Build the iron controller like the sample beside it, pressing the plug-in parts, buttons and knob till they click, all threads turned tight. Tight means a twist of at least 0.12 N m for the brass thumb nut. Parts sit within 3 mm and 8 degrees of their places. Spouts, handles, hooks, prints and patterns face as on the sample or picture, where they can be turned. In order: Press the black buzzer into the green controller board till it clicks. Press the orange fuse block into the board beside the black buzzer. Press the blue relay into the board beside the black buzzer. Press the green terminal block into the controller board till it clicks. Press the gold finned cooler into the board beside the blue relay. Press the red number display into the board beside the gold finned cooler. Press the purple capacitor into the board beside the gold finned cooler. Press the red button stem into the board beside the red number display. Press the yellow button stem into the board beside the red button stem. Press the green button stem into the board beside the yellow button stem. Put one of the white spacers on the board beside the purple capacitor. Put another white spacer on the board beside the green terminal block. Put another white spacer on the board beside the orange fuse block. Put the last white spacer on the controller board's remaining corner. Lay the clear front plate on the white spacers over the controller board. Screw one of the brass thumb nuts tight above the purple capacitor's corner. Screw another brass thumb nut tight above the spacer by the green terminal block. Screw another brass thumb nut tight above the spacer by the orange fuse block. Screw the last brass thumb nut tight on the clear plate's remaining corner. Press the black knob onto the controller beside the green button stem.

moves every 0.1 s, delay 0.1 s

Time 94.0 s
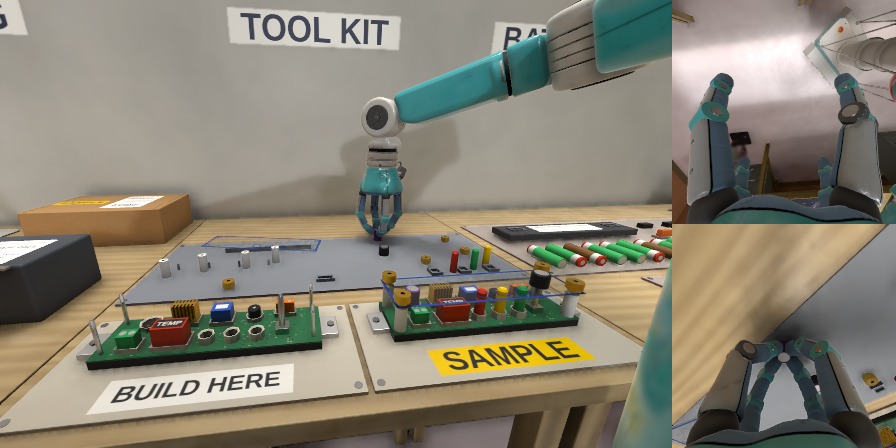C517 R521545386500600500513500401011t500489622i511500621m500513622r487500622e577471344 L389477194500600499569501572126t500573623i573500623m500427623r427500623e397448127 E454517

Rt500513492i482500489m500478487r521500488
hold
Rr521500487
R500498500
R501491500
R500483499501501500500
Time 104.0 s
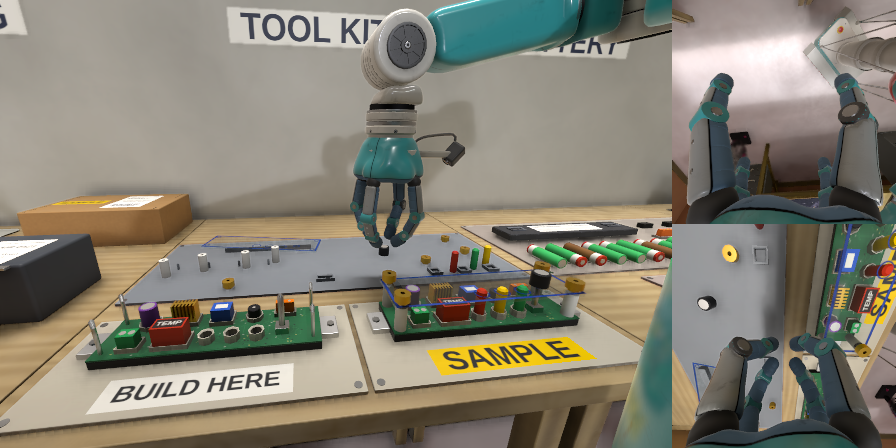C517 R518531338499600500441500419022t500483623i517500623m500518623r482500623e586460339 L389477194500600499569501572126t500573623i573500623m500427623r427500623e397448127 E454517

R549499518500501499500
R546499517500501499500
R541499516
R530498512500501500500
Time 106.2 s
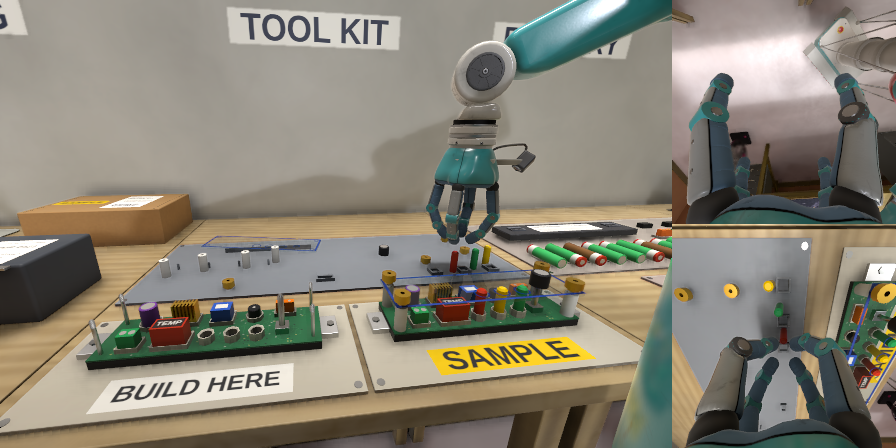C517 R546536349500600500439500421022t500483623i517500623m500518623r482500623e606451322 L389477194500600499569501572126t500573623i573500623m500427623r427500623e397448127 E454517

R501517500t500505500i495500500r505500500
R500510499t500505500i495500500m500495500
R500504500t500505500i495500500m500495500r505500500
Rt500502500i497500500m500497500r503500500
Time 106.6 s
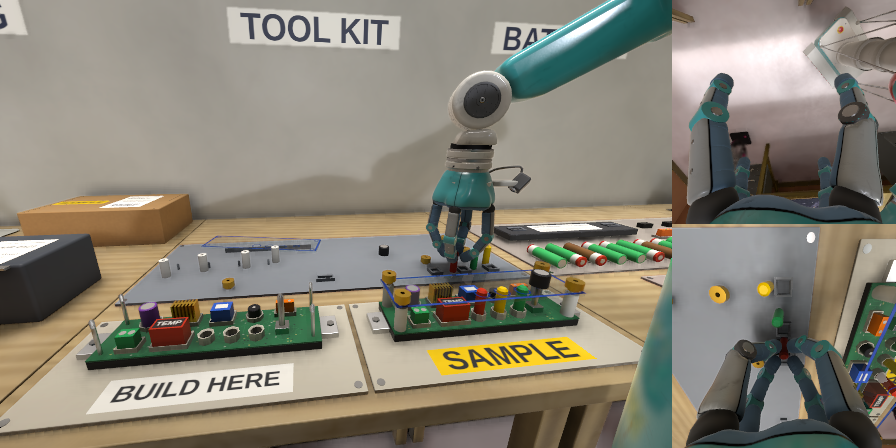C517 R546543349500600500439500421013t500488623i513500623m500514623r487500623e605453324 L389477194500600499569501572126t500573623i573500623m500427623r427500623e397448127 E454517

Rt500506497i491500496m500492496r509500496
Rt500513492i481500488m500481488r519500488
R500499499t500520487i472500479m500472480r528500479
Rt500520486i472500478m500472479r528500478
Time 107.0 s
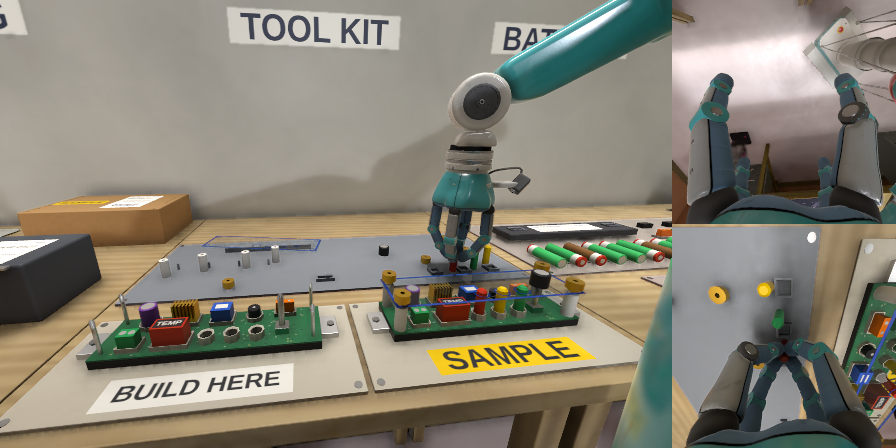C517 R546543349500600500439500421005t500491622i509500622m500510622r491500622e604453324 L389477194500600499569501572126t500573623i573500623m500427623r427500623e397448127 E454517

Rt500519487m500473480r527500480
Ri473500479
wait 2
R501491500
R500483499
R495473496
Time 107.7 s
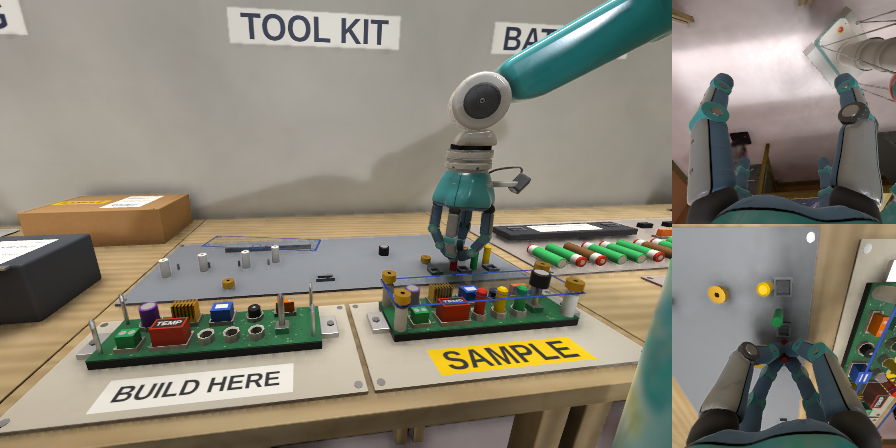C517 R546542349500600500439500421004t500492622i509500622m500509621r491500622e605453324 L389477194500600499569501572126t500573623i573500623m500427623r427500623e397448127 E454517

R487467493
R475471486
R464480479
R457489476
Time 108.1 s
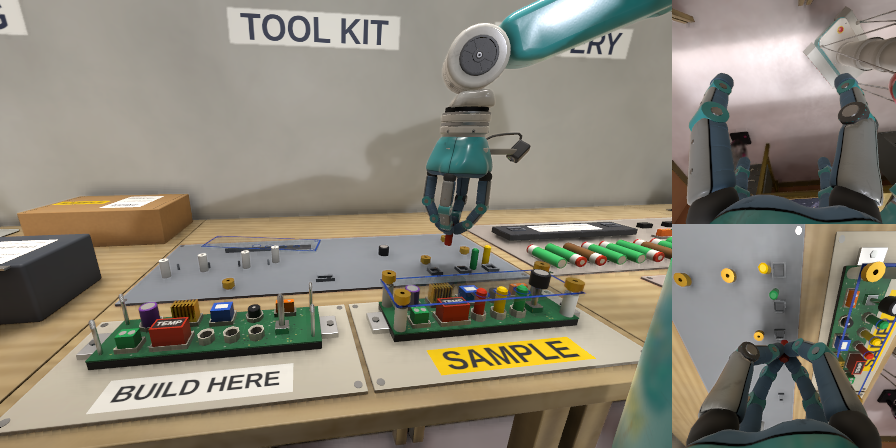C517 R540530346500600500439500421004t500492622i509500622m500509621r491500622e605451323 L389477194500600499569501572126t500573623i573500623m500427623r427500623e397448127 E454517

R455495475e467511529
R454498475e461512530
R454499475e456512528
R455500475e452513525
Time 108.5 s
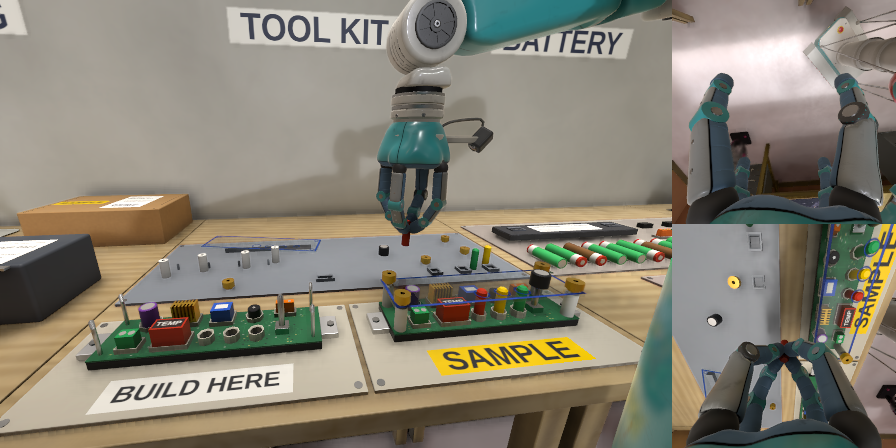C517 R520527335500600501439501421004t500492622i509500622m500509621r491500622e591457335 L389477194500600499569501572126t500573623i573500623m500427623r427500623e397448127 E454517

R455499475
R455499475
R455499475499500501500
R455498475
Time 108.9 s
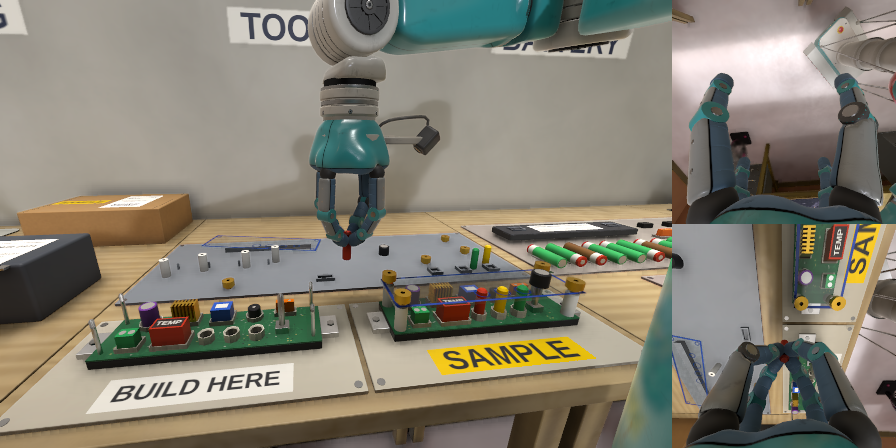C517 R500527324501600500439501421004t500492622i509500622m500509621r491500622e569462345 L389477194500600499569501572126t500573623i573500623m500427623r427500623e397448127 E454517

R455499475
R455501475
R457504475
R463511479
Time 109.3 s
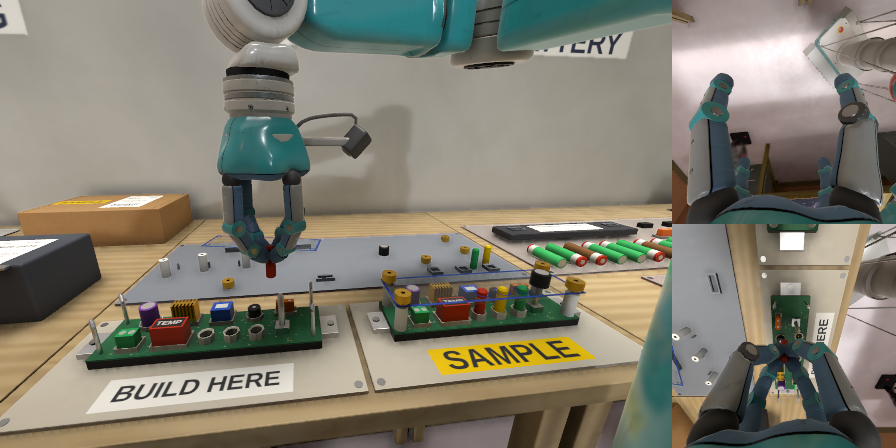C517 R480528313500600500439500421004t500492622i509500622m500509621r491500622e544466347 L389477194500600499569501572126t500573623i573500623m500427623r427500623e397448127 E454517

R472518484
R485520491e481509495
R496516497e493507498
R500508499
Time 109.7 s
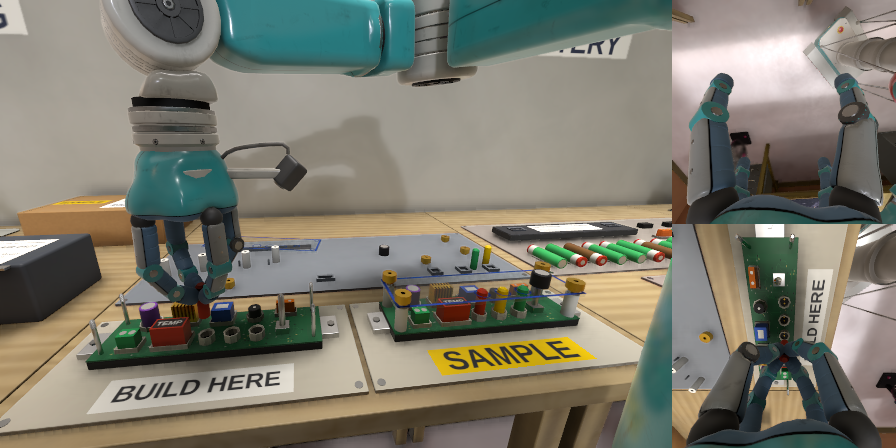C517 R468535306500600500439500421004t500492622i509500622m500509621r491500622e529472344 L389478194500600499569501572126t500573623i573500623m500427623r427500623e397448127 E454517

R501502500
hold
hold
hold
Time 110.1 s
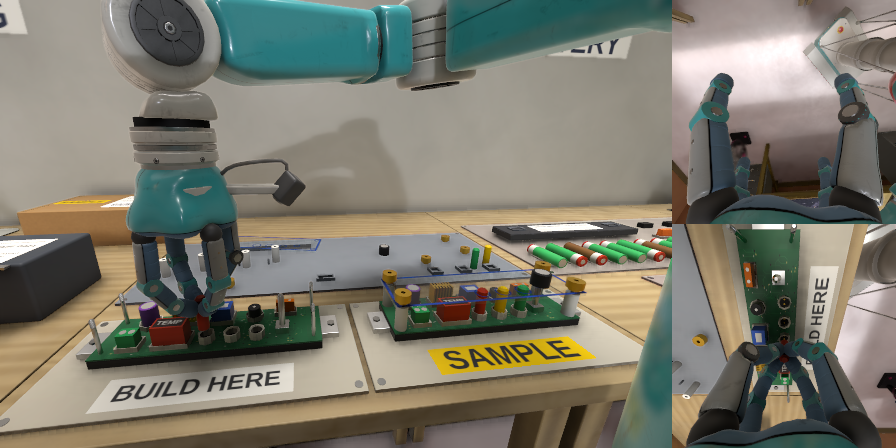C517 R468537306500600500439500421004t500492622i509500622m500509621r491500622e529472344 L389477194500600499569501572126t500573623i573500623m500427623r427500623e397448127 E454517

hold
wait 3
R501500500t500527478i464500466m500465468r535500467
Rt500528475i462500462m500463464r537500463
R501501500t500528475i462500461m500463463r537500462
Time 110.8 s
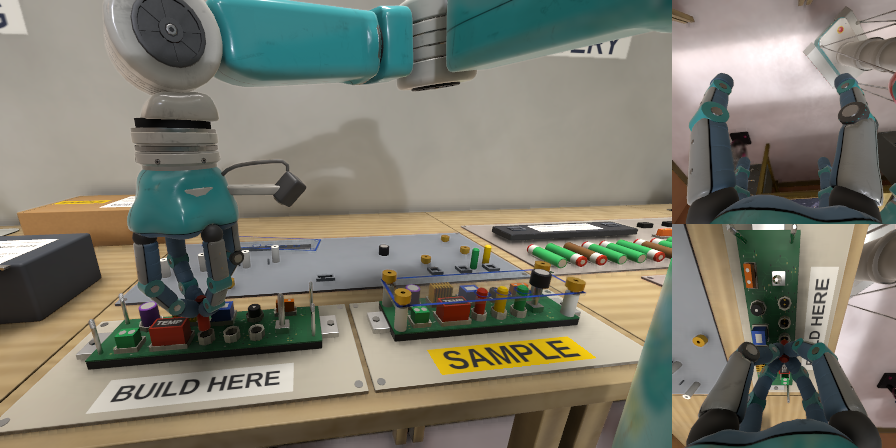C517 R468537306500600500439500421004t500492622i509500622m500509621r492500621e529472344 L389477194500600499569501572126t500573623i573500623m500427623r427500623e397448127 E454517

R501501500t500528475
R501501500
R501502499
R501503499
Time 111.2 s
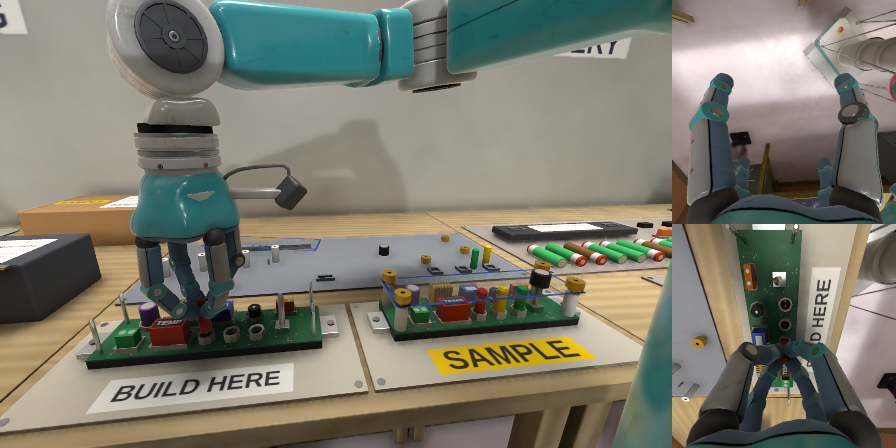C517 R468538306500600500439500421003t500493621i508500621m500509621r492500621e529473344 L389477194500600499569501572126t500573623i573500623m500427623r427500623e397448127 E454517

R500503499
R500503500
R501504500
R501504500
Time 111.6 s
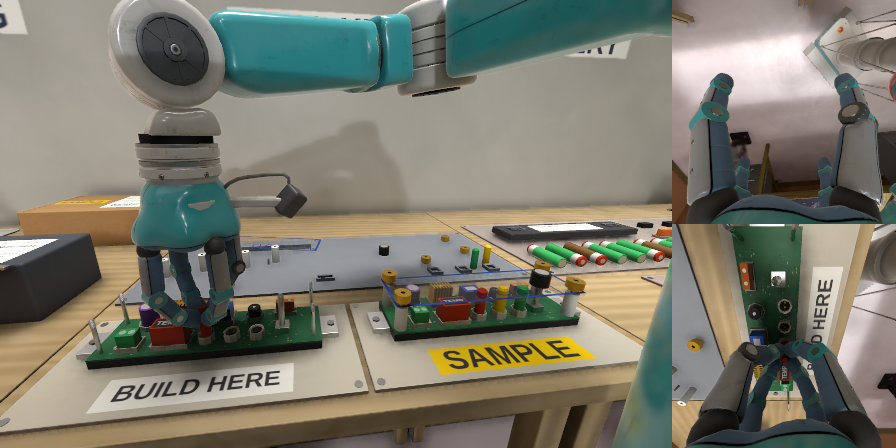C517 R468540306500600500439500421003t500493621i508500621m500509621r492500621e529474344 L389477194500600499569501572126t500573623i573500623m500427623r427500623e397448127 E454517

R501503500
R501503500
hold
hold
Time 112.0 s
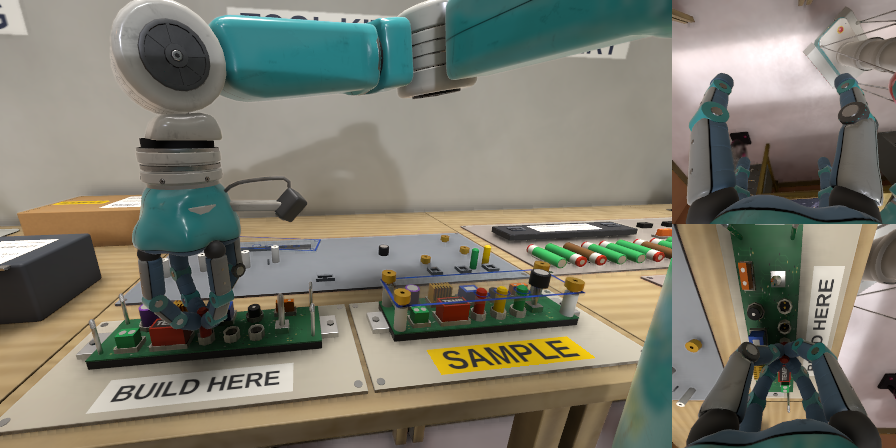C517 R468541306499600500439500420003t500493621i508500621m500509621r492500621e529474344 L389477194500600499569501572126t500573623i573500623m500427623r427500623e397448127 E454517

R501501500
R501499500t500522483i469500473m500469474r531500474
Rt500508495i487500493m500488493r512500493
Rt500499500i501500500m500501500r499500500
Rt500498500i502500500m500502500r498500500
Rt500497500i503500500m500503500r498500500
Rr498500500
Ri502500500m500502500
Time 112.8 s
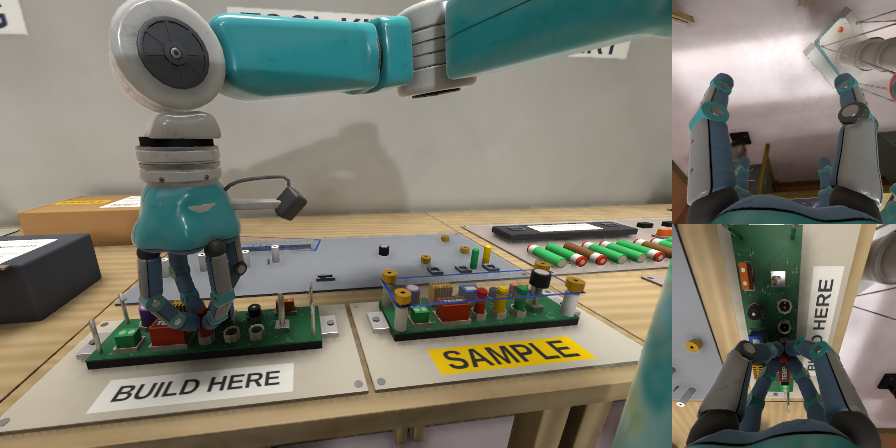C517 R468541306500600500439500421009t500490622i511500622m500512622r489500622e529474344 L389477194500600499569501572126t500573623i573500623m500427623r427500623e397448127 E454517

hold
R500497499
R500491499
R501483500t500498500i502500500r498500500
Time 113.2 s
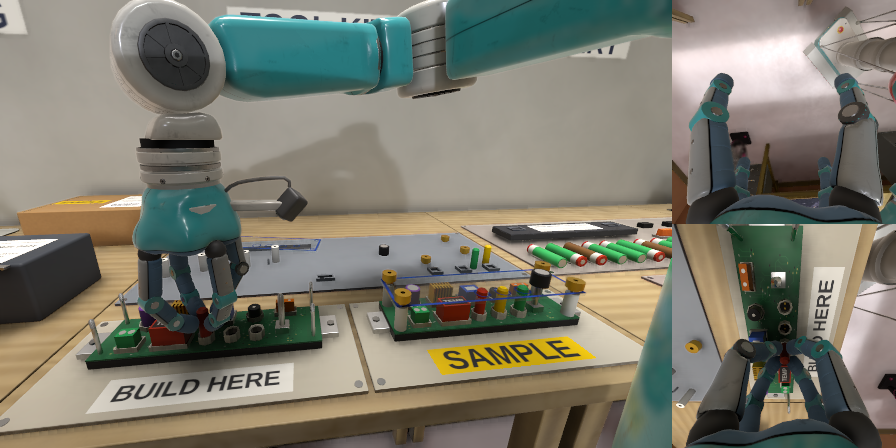C517 R468541306500600500439500421012t500488622i513500622m500514622r488500622e529474344 L389477194500600499569501572126t500573623i573500623m500427623r427500623e397448127 E454517

R508475503t500497501i503500501m500502501r497500501
R518470508500499500500t500496501r497500501
R531476515500498500500t500497501
R541485520500498500500t500497501i502500501m500502501r497500501
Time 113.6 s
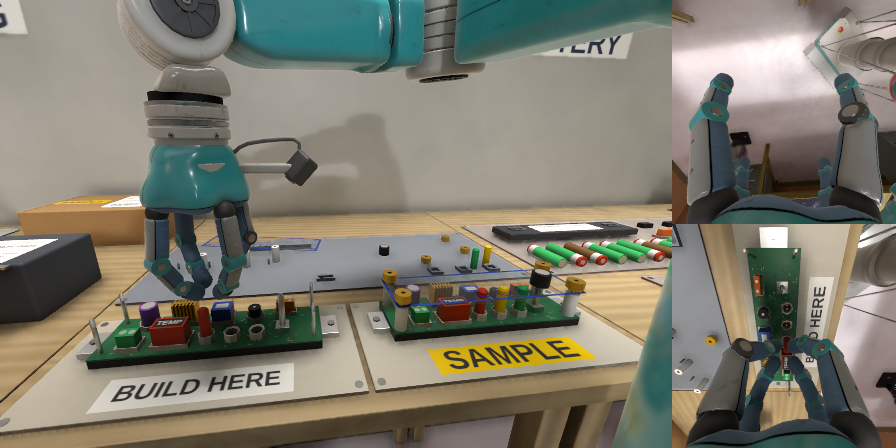C517 R471531308500600500440500420016t500486622i515500623m500515622r485500623e534469345 L389477194500600499569501572126t500573623i573500623m500427623r427500623e397448127 E454517

R546493523500498500500i502500500r498500500
R546497524500497500500i502500500e556488500
R546499523500497499500m500501500r499500500e556489496
R546499523501497499500m500501500e554490491
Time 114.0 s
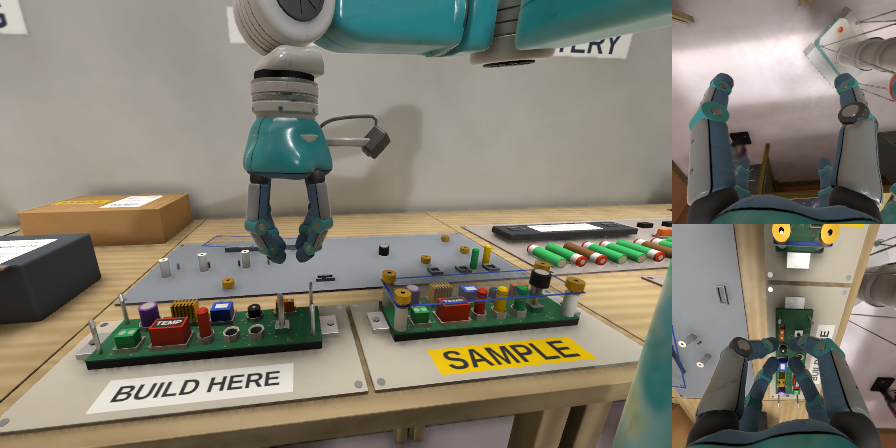C517 R490528318499600500443499418020t500483623i517500623m500516623r483500623e557464347 L389477194500600499569501572126t500573623i573500623m500427623r427500623e397448127 E454517

R547499524500497500500
R547498524500497500500
R546499523500497499500
R546499523500497499500
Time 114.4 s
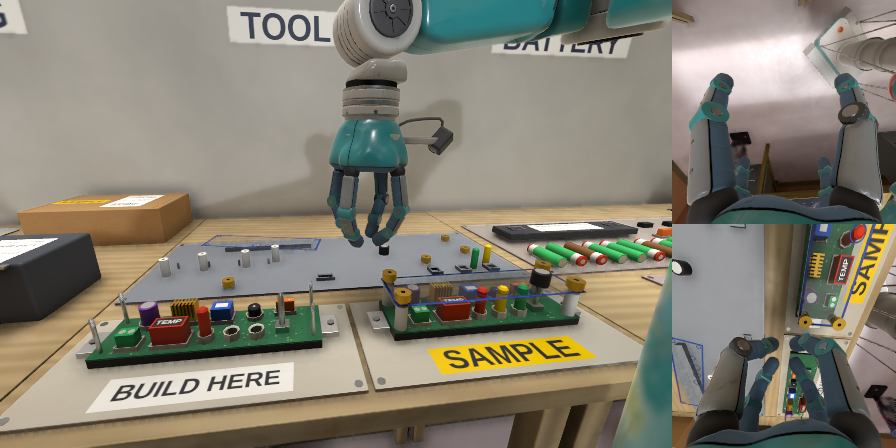C517 R510527329499600500446499416021t500483623i517500623m500517623r483500623e581459341 L389477194500600499569501572126t500573623i573500623m500427623r427500623e397448127 E454517

R546499524500497500500
R546498524501497500500
R546498523
R546499523500498499500
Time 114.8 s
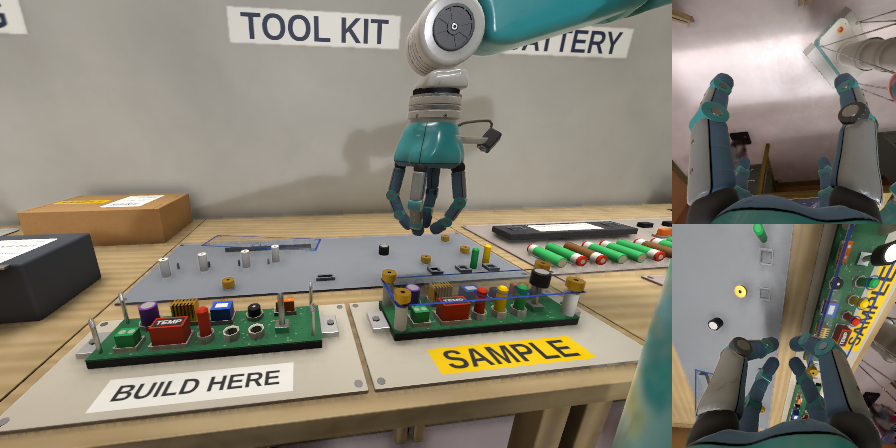C517 R530527339499600500450500413021t500483623i517500623m500517623r483500623e600453328 L389477194500600499569501572126t500573623i573500623m500427623r427500623e397448127 E454517

R546500524500497499500
R545500524500497500500
R541501521500498500500
R536503519
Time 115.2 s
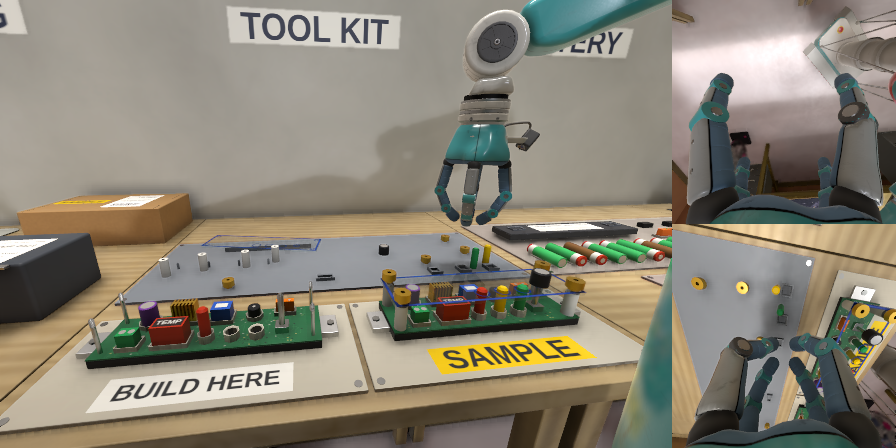C517 R551527350500600500453500412021t500483623i517500623m500517623r483500623e610448316 L389477194500600499569501572126t500573623i573500623m500427623r427500623e397448127 E454517

R524507513
R513509506
R505506502
hold
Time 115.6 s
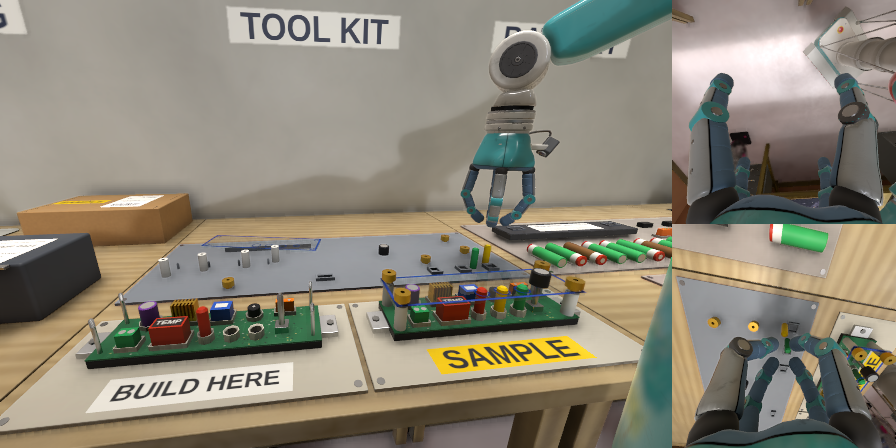C517 R562531356500600500454500411021t500483623i517500623m500517623r483500623e612446312 L389477194500600499569501572126t500573623i573500623m500427623r427500623e397448127 E454517

hold
hold
hold
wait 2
R499506500
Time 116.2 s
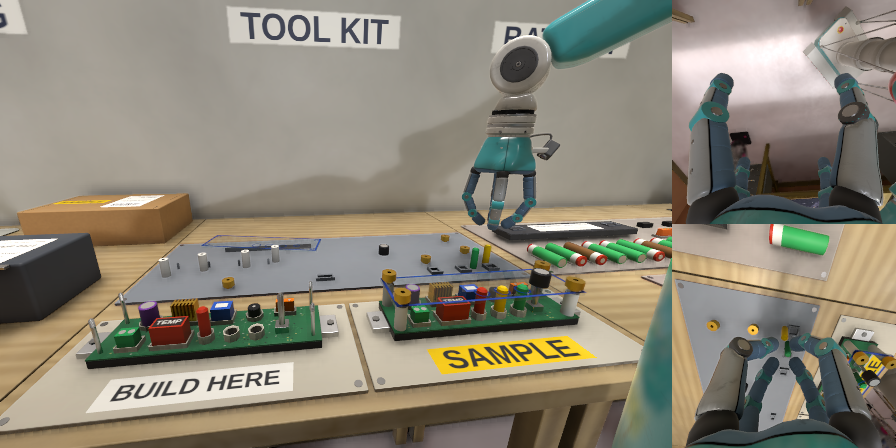C517 R562531356500600500454500411021t500483623i517500623m500517623r483500623e612446312 L389477194500600499569501572126t500573623i573500623m500427623r427500623e397448127 E454517

R499514499
R500520499
R500522499t500504500i496500500m500496500r504500500
R500517499t500505500m500495500r505500500
